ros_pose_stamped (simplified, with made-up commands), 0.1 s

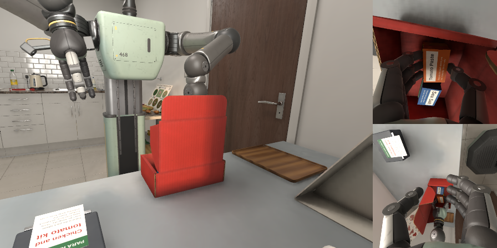R 503 -255 1104, 22 16 -96, -97 8 -21, 45, tips 0 -32 144, 23 31 146, 0 31 146, -23 31 146. L 556 66 870, 6 1 -100, 100 3 6, 43, tips 0 32 145, 23 -30 147, 0 -29 147, -23 -29 147. Base. Camera 1074 -290 1146, -83 50 -22, 51 86 3
right_pose: {position: {x: 0.5030, y: -0.2554, z: 1.1043}, orientation: {x: -0.677, y: 0.723, z: -0.016, w: 0.136}}
right_gripper: {position: 0.0454}
right_thumb: {thumb_x: 0.0000, thumb_y: -0.0320, thumb_z: 0.1445}
right_index: {index_x: 0.0230, index_y: 0.0308, index_z: 0.1463}
right_middle: {middle_x: 0.0000, middle_y: 0.0312, middle_z: 0.1462}
right_ring: {ring_x: -0.0230, ring_y: 0.0306, ring_z: 0.1463}
left_pose: {position: {x: 0.5559, y: 0.0658, z: 0.8695}, orientation: {x: 0.697, y: 0.716, z: 0.026, w: 0.018}}
left_gripper: {position: 0.0433}
left_thumb: {thumb_x: 0.0000, thumb_y: 0.0316, thumb_z: 0.1453}
left_index: {index_x: 0.0230, index_y: -0.0296, index_z: 0.1472}
left_middle: {middle_x: 0.0000, middle_y: -0.0294, middle_z: 0.1469}
left_ring: {ring_x: -0.0230, ring_y: -0.0292, ring_z: 0.1468}
base: {forward: 0.0000, left: 0.0000, turn_left: 0.000}

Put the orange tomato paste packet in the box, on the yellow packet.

right_pose: {position: {x: 0.5032, y: -0.2554, z: 1.1041}, orientation: {x: -0.677, y: 0.723, z: -0.016, w: 0.136}}
right_gripper: {position: 0.0459}
right_thumb: {thumb_x: 0.0000, thumb_y: -0.0323, thumb_z: 0.1445}
right_index: {index_x: 0.0230, index_y: 0.0310, index_z: 0.1463}
right_middle: {middle_x: 0.0000, middle_y: 0.0314, middle_z: 0.1462}
left_pose: {position: {x: 0.5556, y: 0.0659, z: 0.8701}, orientation: {x: 0.697, y: 0.716, z: 0.027, w: 0.019}}
left_gripper: {position: 0.0484}
left_thumb: {thumb_x: 0.0000, thumb_y: 0.0346, thumb_z: 0.1453}
left_index: {index_x: 0.0230, index_y: -0.0333, index_z: 0.1472}
left_middle: {middle_x: 0.0000, middle_y: -0.0331, middle_z: 0.1469}
left_ring: {ring_x: -0.0230, ring_y: -0.0329, ring_z: 0.1468}
